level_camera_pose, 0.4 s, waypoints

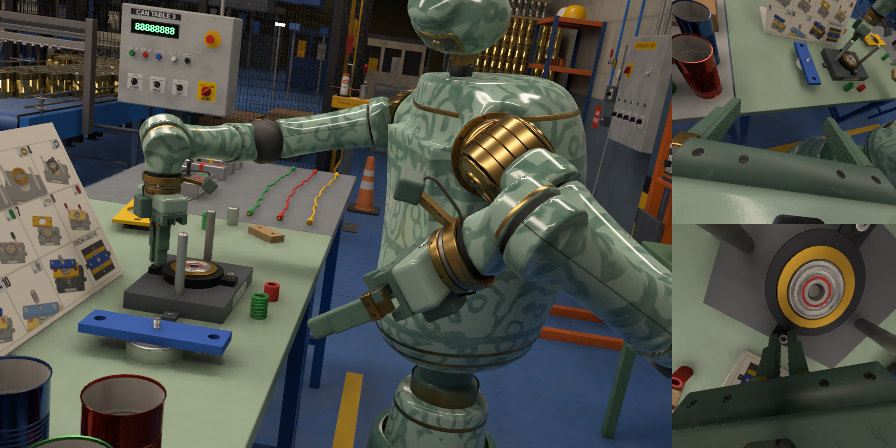R -267 409 1185, 1 100 0, 62 0 -78, 11. L 49 255 673, -67 59 45, 47 -14 87, 110. Base. Camera 470, 3 25 97, 99 -13 0
R433602546501600500562500422011 L512564418433559545547486587110 B500500500

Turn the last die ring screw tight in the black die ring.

R434602546501600501563500422026
